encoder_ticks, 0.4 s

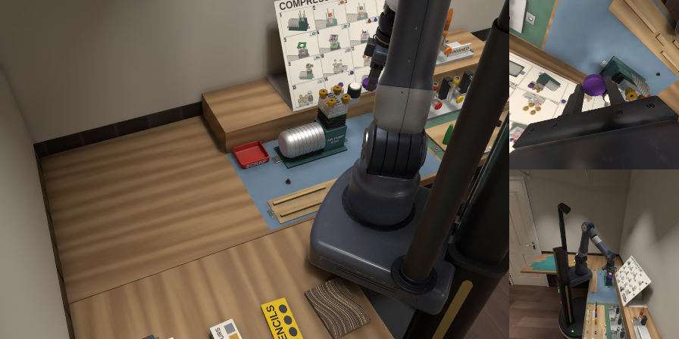R joints 73 21 105 10 54 90, 198 -335 194, 14 3 -99, -20 98 0, 41. Torso joints 580. Base. Camera -31 794 964, 32 -63 -71, -89 -46 1
2874,2286,3241,2163,2658,3068,41,580,0,0,2048

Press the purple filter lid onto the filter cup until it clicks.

2807,2233,3228,2154,2740,2958,31,580,0,0,2048
